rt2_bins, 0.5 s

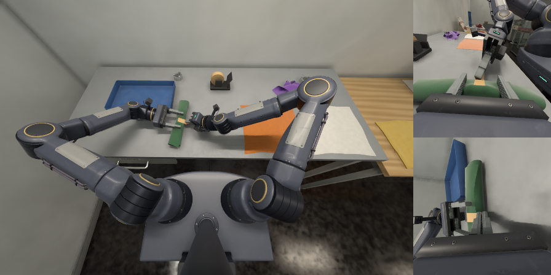R 436 95 884, 41 73 -55, -5 -58 -81, 2. L 433 136 903, -9 -97 -24, -100 9 -1, 70. Base. Head 0 63. Camera 36 1 1489, 45 0 -89, 0 -100 0

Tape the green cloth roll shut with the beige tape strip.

0 128 128 127 127 127 128 219 128 128 128 128 128 128 92 128 128 128 128 128
